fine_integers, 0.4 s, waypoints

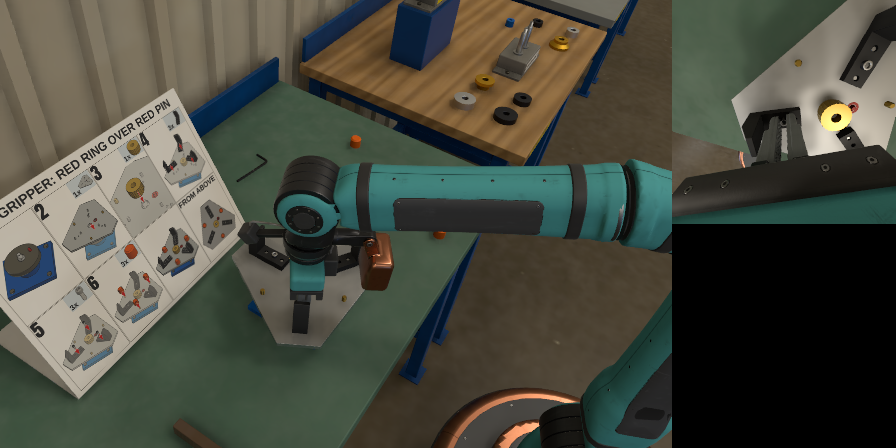R 445 395 95, 0 0 -100, 85 -53 1, 9. Base. Camera 4 715 832, 54 -45 -72, -57 -82 8
44541,39478,9473,27408,15267,52,882,0,0,0

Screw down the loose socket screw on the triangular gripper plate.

44542,39483,9445,27394,15292,37,2470,-10,-18,1
